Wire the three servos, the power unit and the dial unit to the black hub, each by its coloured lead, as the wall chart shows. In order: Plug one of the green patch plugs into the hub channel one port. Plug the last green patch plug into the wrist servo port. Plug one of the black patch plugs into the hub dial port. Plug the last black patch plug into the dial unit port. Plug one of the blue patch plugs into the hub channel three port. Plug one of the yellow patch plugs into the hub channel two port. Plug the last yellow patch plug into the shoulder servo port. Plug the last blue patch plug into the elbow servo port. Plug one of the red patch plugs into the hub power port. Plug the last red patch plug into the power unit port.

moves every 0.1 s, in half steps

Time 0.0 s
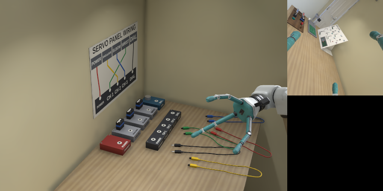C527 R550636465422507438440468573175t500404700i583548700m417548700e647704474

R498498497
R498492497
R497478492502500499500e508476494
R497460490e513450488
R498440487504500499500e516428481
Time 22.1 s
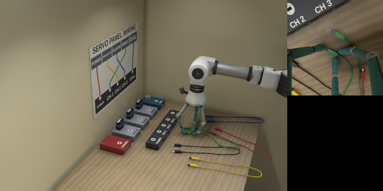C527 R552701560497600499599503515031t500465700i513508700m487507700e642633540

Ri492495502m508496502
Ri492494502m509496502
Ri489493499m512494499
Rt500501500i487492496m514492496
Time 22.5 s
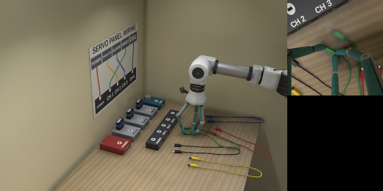C527 R553700560497600499599503515022t500464700i507503703m493504703e642633540

Ri488494494m513493494
Rt500502499i492498495m508497495
hold
Rt500502500i498505497m500504497
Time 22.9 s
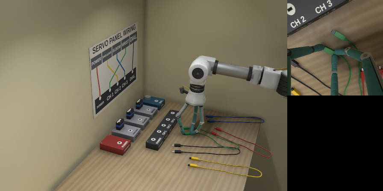C527 R552700560497600499599503515020t500464699i507501700m494502700e642633540

Ri497507497m500506497
R502502499502502499500t500502502i496508497m502506497
Ri495505498m504504498
Ri496500501m504499501
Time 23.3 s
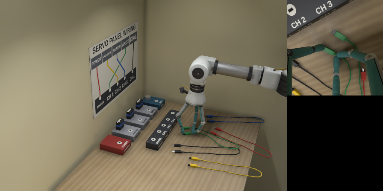C527 R552700560496600499599504515024t500465700i504509697m494508697e642633540

Rt500500501i498495502m505493502
Rt500499500i499491503m505489502
Rt500499498i501487502m503487501
R502504499500500503500t500498498i500489499m500489499
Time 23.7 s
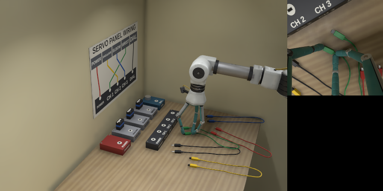C527 R553700560497600499599503515020t500462700i505504701m495502701e642633540

R502498499497500517500t500500498i500489497m498492498
R504494499495500531500t500506498i503494498m495502499
R509490499493500542500t500512498i505498498m498508499
R512488499493500545500t500509500i502507499m500511499
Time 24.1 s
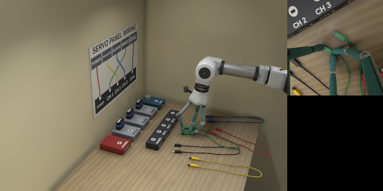C527 R552700560484599498598516514022t500466697i508496699m491500700e651632541

R513490498493500548500t500502501i499507500m503505499
R513492498493500548500t500496502i497505501m503500500
R513496498491500549500t500495501m502497500
R513498498491500549500e591484478
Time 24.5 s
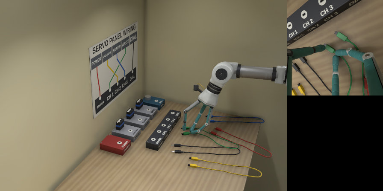C527 R552699560460591494590541514020t500466699i506504699m494504699e668628538

R512500499491500549500
R512500499493500548500
R513502501493500548500
R513504501494500549500
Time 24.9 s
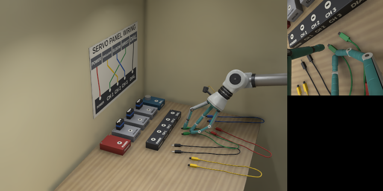C527 R552698559437577490576563512020t500465699i506504699m494503699e681627534

R511504502494502549500
R510506503493502545500
R507504502495502531500
hold
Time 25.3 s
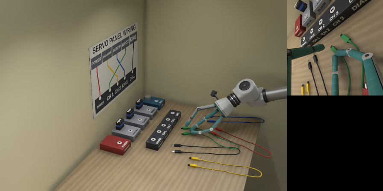C527 R553698560421560488559580509020t500465699i506504699m494503699e689630531

hold
hold
hold
Rt500504500i501501500m499501500
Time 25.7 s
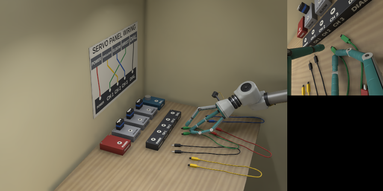C527 R552698560419557488557582508020t500465699i506504699m494503699e690631530

Rt500505501
Rt500505501
Rt500506501i501500500
Rt500507500
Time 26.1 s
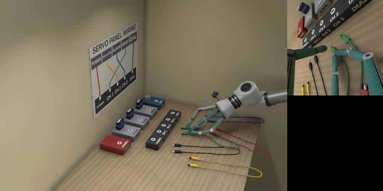C527 R552698560419557488557582508017t500473700i507504699m493504699e690631530

Rt500508500
Rt500508500
Rt500508500
Rt500507499
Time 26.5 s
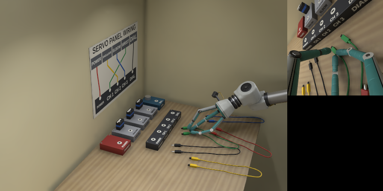C527 R552698560419557488557582508010t500484700i508504699m493504699e690631530

hold
hold
Rt500507499i495497498m504497498
Rt500507500
Rt500507500
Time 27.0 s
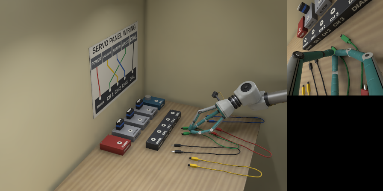C527 R552698560419557488557582508001t500492699i505502698m494502698e690631530

Rt500504500
hold
Rt500503499
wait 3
R502472496
R502452496
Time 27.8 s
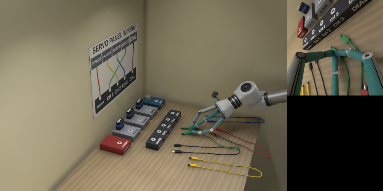C527 R552698560419557488557582508000t500494699i505503698m494503698e690631530

R502450496
hold
hold
hold
